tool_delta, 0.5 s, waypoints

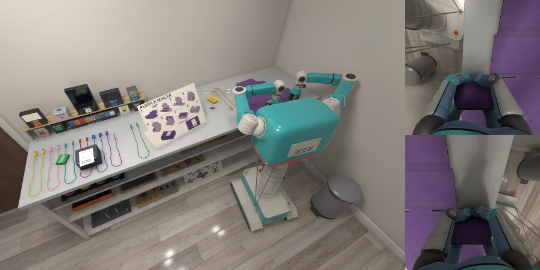R 727 944 1271, 0 100 1, -24 1 -97, 3, tips 0 -8 122, 8 0 123, 0 8 122, -8 0 122. L 532 946 1149, 1 100 -1, -97 1 24, 3, tips 0 8 122, 8 0 123, 0 -8 123, -8 0 123. Base. Camera 973, 0 73 69, 100 0 0

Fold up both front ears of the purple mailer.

R480541500500499509497t500509495i484500491m500484491r516500491 L528532500500501509497t500490494i485500490m500515490r516500490 B500500500
